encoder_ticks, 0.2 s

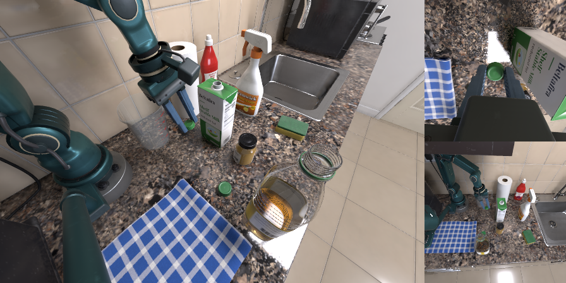R joints 17 -3 121 -4 48 -104, 226 -124 1051, 22 -12 -97, 97 0 23, 26. Camera 58 -350 1311, 48 42 -77, 66 -75 0
2245,2015,3422,2008,2592,860,26

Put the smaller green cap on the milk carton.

2198,2017,3176,2007,2800,577,16
